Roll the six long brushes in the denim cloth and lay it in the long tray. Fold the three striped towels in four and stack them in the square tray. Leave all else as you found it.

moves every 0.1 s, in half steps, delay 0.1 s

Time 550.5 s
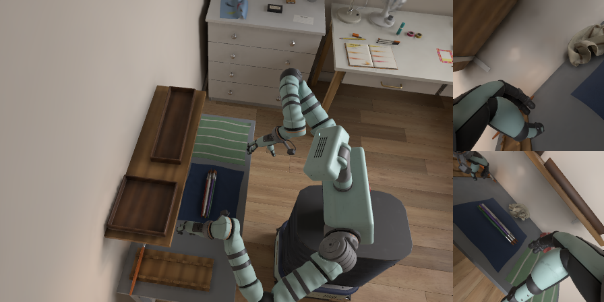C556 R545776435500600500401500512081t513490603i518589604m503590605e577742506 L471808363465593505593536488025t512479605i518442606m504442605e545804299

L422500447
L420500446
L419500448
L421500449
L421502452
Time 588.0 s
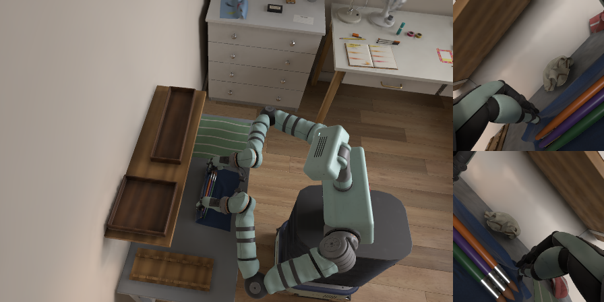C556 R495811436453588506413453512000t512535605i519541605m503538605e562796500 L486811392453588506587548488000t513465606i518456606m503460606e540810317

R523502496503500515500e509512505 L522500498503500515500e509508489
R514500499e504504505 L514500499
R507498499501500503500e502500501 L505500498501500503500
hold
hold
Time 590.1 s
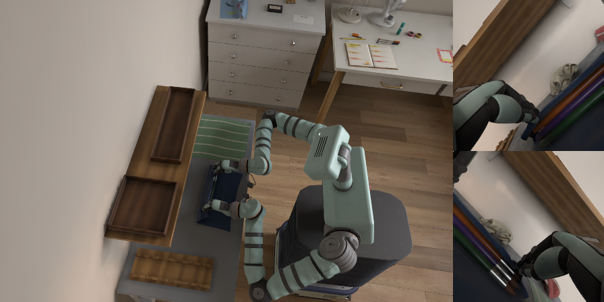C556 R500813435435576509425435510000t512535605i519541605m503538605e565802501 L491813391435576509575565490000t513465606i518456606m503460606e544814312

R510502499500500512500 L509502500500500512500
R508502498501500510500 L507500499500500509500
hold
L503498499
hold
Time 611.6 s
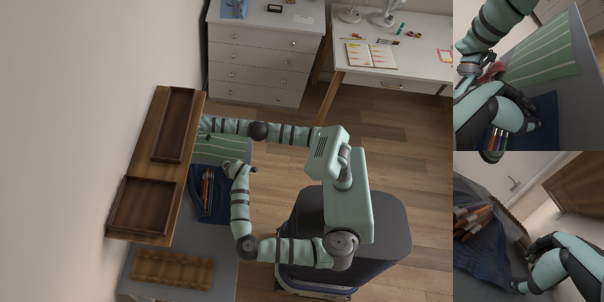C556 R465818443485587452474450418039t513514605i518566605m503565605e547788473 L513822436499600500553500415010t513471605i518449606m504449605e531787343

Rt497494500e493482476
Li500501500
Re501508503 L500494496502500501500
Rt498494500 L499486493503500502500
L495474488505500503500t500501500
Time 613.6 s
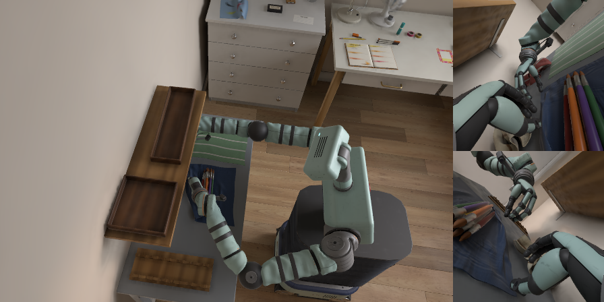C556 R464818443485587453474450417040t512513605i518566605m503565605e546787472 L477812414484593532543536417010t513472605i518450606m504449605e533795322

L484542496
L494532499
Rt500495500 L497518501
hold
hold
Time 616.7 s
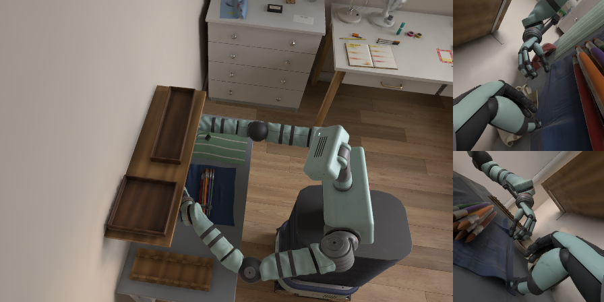C556 R464818443485587453474450417039t514514605i518566605m503565605e546787472 L464821410483593533543537418010t514472605i518450606m504449605e534799328

hold
Rt500494500
hold
R508496498501504498500t499503500i500494500m500494500 L502494497498498499500t498508501i500497500m500497500
R511490497504510497500t499510500i500489500m500489500 L503488495497492498500
R514484496506520497500t499511500i500488500m500488500 L505480491497484498500t498508501
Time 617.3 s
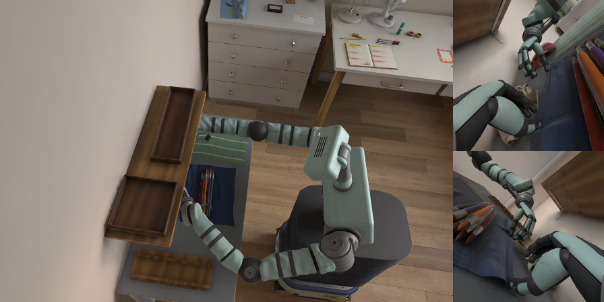C556 R464818443485587453472451417039t514513604i518565605m503565605e547789474 L464820410483593532543536418012t512473604i518449605m504449605e533799327

R517478494509526496500t499511500i500495500m500495500 L509472484495478497500t499505500
R517478491509530496500t500503500i500496500m500496500e527508554 L511474481494476494500t501498500
R512486491508530493500t500503500 L508484482493476492500t502495500
R508496493508530490500t500502499i500497499m500498499 L504492484493476492500t502495500
R503498495507530488500t501511496i500491497m501495498 L502496488493476492500
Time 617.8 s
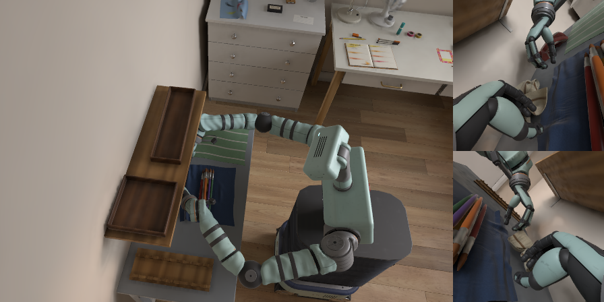C556 R467814441479591465451460423017t513524604i518554605m503553605e556795491 L465816406482595524560530426019t512478605i518447606m504446605e533794322

R503498495507530488500t500502500i500498500m500499500 L503498490496476491500
R505498496507530488500t501508498i500495499m500497499 L505496491496476491500
R505498496507530488500t501512496i499493498m500496499 L506496490494476490500
R505498496507530488500t500496502i500504501m500502501 L504498489494476490500
R505500496507530488500t499493502 L504500489496476491500
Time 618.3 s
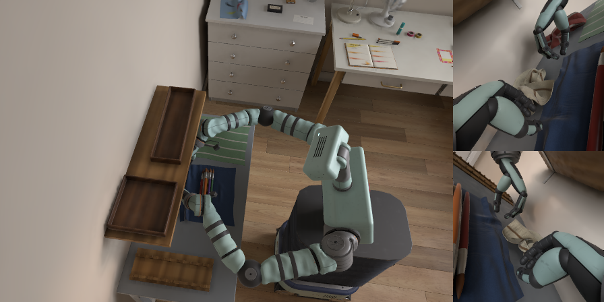C556 R467815441482596477427471438002t514534602i518546604m503549604e557790496 L466816403486598515578520441017t513475605i518447606m504446605e532790323

R505500496507532488500 L505498487496476491500
R503500495507532488500 L503500486494476490500
R503500495507530488500 L505500487494476490500
R506500494507530488500 L505500487495476493500
R505500496507532488500 L505500487495476493500
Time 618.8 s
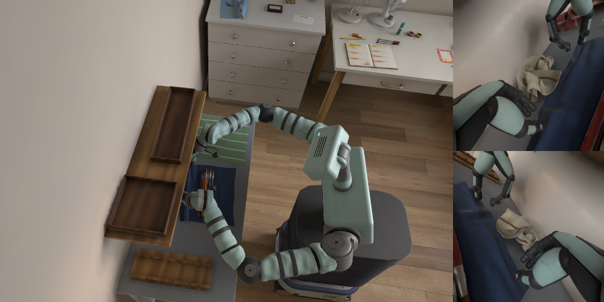C556 R468816440489599488409485461013t513527604i518553605m503553606e556783495 L466817399493599508591510460017t513475605i518447606m504446605e532787324

R503500495507532488500 L503500486494476490500
R502500497507530488500e482478470 L503498486494476490500
R502500497507530488500 L505500487494476490500
R505500496507530488500 L505500487496476491500
R505500496507528488500 L504498489495478493500
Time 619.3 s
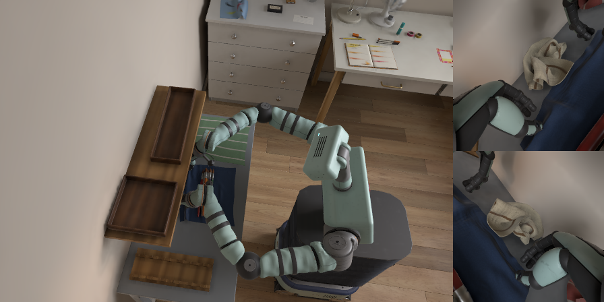C556 R468817440498600496401498489013t513527604i518553605m503553606e552777489 L467817395500600502598500481017t513475605i518447606m504446605e531784328

R504500497506522490500 L503498490495482493500
R504498497503516495500 L504498493497490496500
R503498499 L504498497498496499500
hold
hold
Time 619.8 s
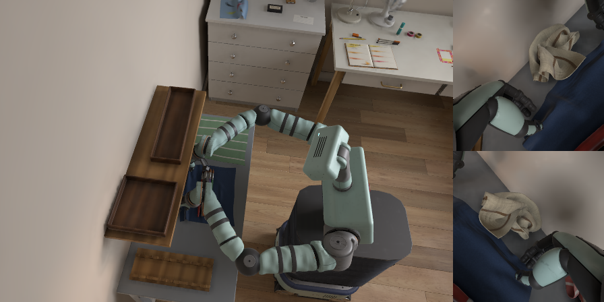C556 R469818439505600499400505507013t513527604i518553605m503553606e550775484 L467818393505600500600495495017t513475605i518447606m504446605e531782330

hold
hold
hold
R503496499 L504496500
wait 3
R501502498t500498501i500501500m500502500 L503504499502498501500
R500508500502500501500 L500510500502496501500
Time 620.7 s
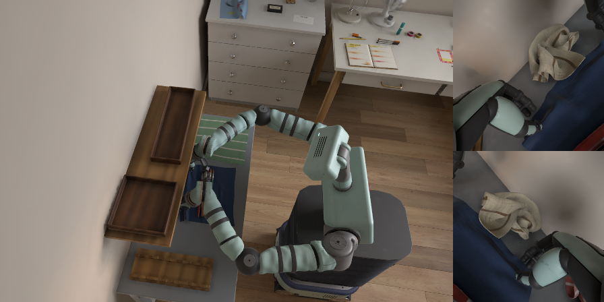C556 R469818439505600499400505507013t513527604i518553605m503553606e550775484 L467818393505600500600495495017t513475605i518447606m504446605e530782330

R499512502t500498500m500501500 L500512500499496502500
R500510500 L500508500499496502500
R500504500499500502500 L503504499
hold
L503496499
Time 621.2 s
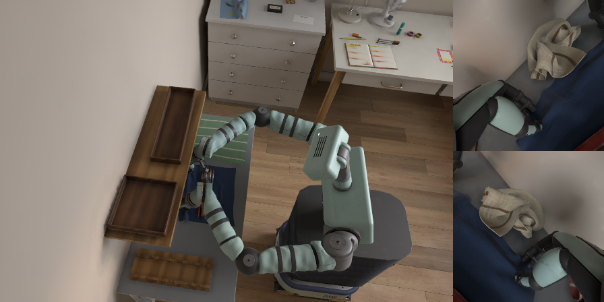C556 R468821439504600500400504507017t512525604i518554605m503554605e550777483 L467821393504600500600496498017t513475605i518447606m504446605e531784331

hold
R503498499
R503500499 L503498499
L503500499
R504502500i500501500 L503500499
L503500499
R503502499m500501500
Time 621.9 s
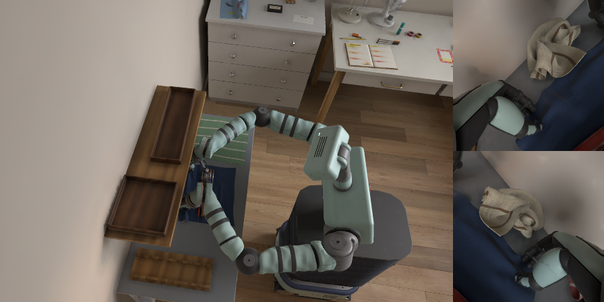C556 R468821439504600500400504507017t512525604i518554605m503554605e550777483 L467821393504600500600496498016t513475605i518447605m504446605e531784331

L503500499
hold
L501502498
hold
Li500499500
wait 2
R503502499t500504500i500496500m500496500 L503500499t500493499i500504500m500505500
R504502500 L505502498
R507502499i500496500m500495500 L507502499i500505500m500505500
R507502499t500504500i500496500m500495500 L507500499t500496500i500505500m500505500
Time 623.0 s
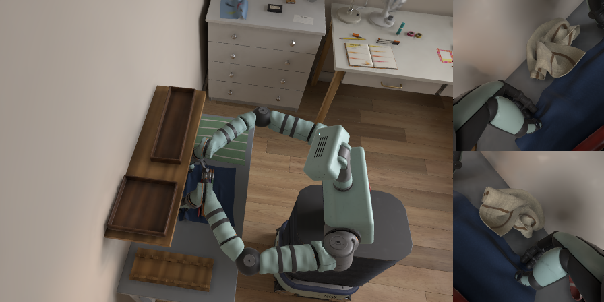C556 R468821439503600500400503507012t513527604i518552605m503551605e550777483 L467822393504600500600496498010t513471604i518449605m504450605e531784330

R507502499i500496500m500495500 L507500499t500497500i500504500m500505500
R507502499t500504500i500496500m500495500 Lt500497500i500505500m500505500
R507504499t500504500i500495500m500495500 L505502498t500496500i500505500m500505500
R507502499t500504500i500495500m500495500 L507502499t500496500i500504500m500505500
Rt500504500i500496500m500495500 Lt500495500i500505499m500505500
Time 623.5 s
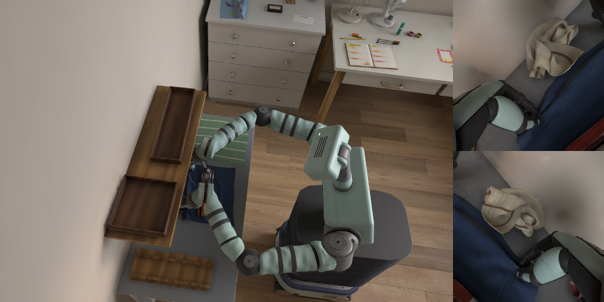C556 R469821439503600500400503507001t513531604i518546605m503544605e550777484 L468822393504600500600496498000t513467605i518456605m504456605e531784330

Rt500504500i500495499m500495500 Lt500494500i500505499m500505500
R503504499t500505500i500495499 L503502499t500494499i500502499m500501499
Rt500505500 Lt500490496i499505498m500503498
Rt500507500 L503502499t501482494i499509496m501507497
Ri500498499m500498499 Lt501480493i499510496m501508497
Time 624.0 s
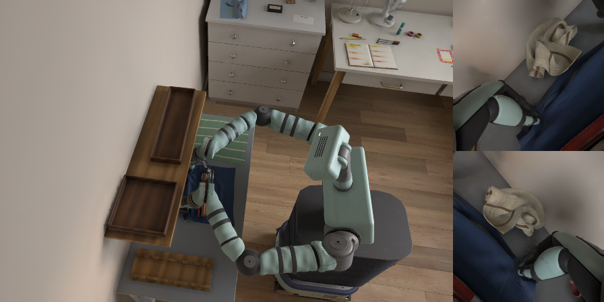C556 R470821439504600500400504507000t512534605i518541605m503539605e550777484 L469821393504600500600496498000t513466606i518460605m503459606e531784330

Rt501511496i499494497m501496498
Rt502517494i498489496m501495498
Rt502518493i498489495m501495497
hold
hold
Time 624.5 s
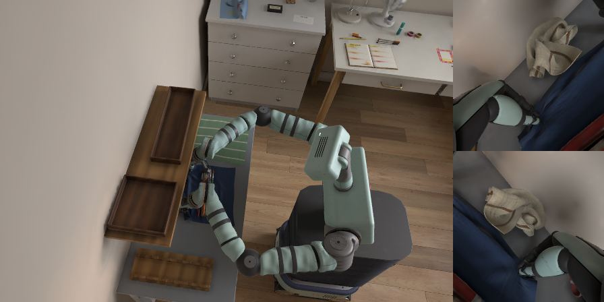C556 R470821439504600500400504507000t511536605i517540605m504538605e550777484 L469821393504600500600496498000t513466606i517461604m505459606e531784330

R504494500502500505500 L504494500502500505500
R509486500501500510500 L509484500501502510500
R512476500500500512500 L510476499500502512500
R514472499500500512500 L513470498500502512500
R513472498501500510500 L513472498501504510500
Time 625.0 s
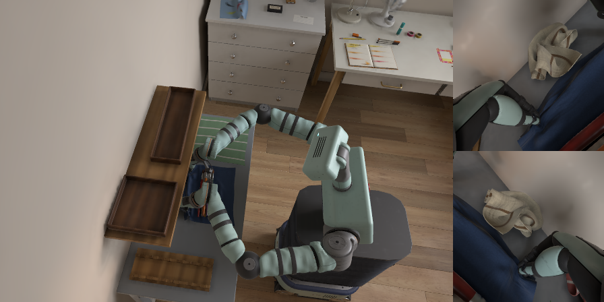C556 R470819439498600500400498507000t512537605i516542605m504537604e551776487 L469819393498600500600502497000t513466606i517461605m505459606e531784327

R511478497501500510500 L510476499501504510500
R505488498
L503494499
Rt501502500i501499500m499502501
R503496499t501500499i501500500m499505501
